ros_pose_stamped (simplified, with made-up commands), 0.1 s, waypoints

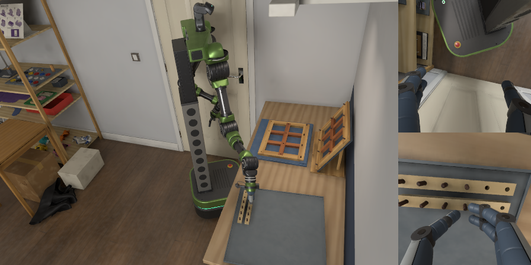R 122 -762 836, 0 1 -100, 24 97 1, 13, tips 0 -16 146, 12 14 147, -12 14 146. L 90 215 684, 7 -3 -100, -92 39 -7, 126, tips 0 75 145, 12 -74 147, -12 -74 147. Base. Camera -142 -1860 2205, 2 80 -60, 98 -13 -13
right_pose: {position: {x: 0.1215, y: -0.7624, z: 0.8358}, orientation: {x: -0.122, y: -0.993, z: -0.005, w: 0.002}}
right_gripper: {position: 0.0130}
right_thumb: {thumb_x: 0.0000, thumb_y: -0.0159, thumb_z: 0.1457}
right_index: {index_x: 0.0115, index_y: 0.0145, index_z: 0.1466}
right_middle: {middle_x: -0.0115, middle_y: 0.0138, middle_z: 0.1464}
left_pose: {position: {x: 0.0896, y: 0.2148, z: 0.6845}, orientation: {x: -0.552, y: 0.833, z: -0.031, w: 0.021}}
left_gripper: {position: 0.1261}
left_thumb: {thumb_x: 0.0000, thumb_y: 0.0752, thumb_z: 0.1454}
left_index: {index_x: 0.0115, index_y: -0.0741, index_z: 0.1465}
left_middle: {middle_x: -0.0115, middle_y: -0.0741, middle_z: 0.1465}
base: {forward: 0.0000, left: 0.0000, turn_left: 0.000}

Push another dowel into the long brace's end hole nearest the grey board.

right_pose: {position: {x: 0.1229, y: -0.7619, z: 0.8249}, orientation: {x: -0.121, y: -0.993, z: -0.003, w: 0.003}}
right_gripper: {position: 0.0134}
right_thumb: {thumb_x: 0.0000, thumb_y: -0.0168, thumb_z: 0.1458}
right_index: {index_x: 0.0115, index_y: 0.0144, index_z: 0.1466}
right_middle: {middle_x: -0.0115, middle_y: 0.0139, middle_z: 0.1459}
left_pose: {position: {x: 0.0900, y: 0.2157, z: 0.6841}, orientation: {x: -0.552, y: 0.833, z: -0.031, w: 0.020}}
base: {forward: 0.0002, left: 0.0006, turn_left: 0.000}
